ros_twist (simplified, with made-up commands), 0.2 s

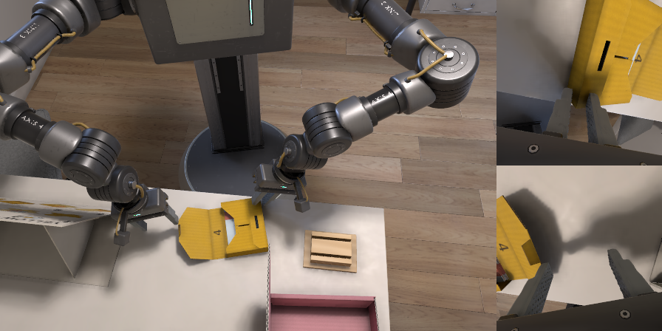R 515 -191 49, 0 18 -98, 2 -98 -18, 68. L 479 54 37, 3 -46 -89, 4 -89 46, 19. Base. Camera 902 29 905, -52 0 -86, 10 99 -5

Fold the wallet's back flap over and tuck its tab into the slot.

right_twist: {linear: {x: 0.000, y: 0.060, z: 0.009}, angular: {x: 0.87, y: 0.00, z: -0.01}}
right_gripper: {position: 0.070}
left_twist: {linear: {x: 0.000, y: 0.000, z: 0.000}, angular: {x: 0.00, y: 0.00, z: 0.00}}
left_gripper: {position: 0.019}
cmd_vel: {linear: {x: 0.000, y: 0.000}, angular: {z: 0.00}}
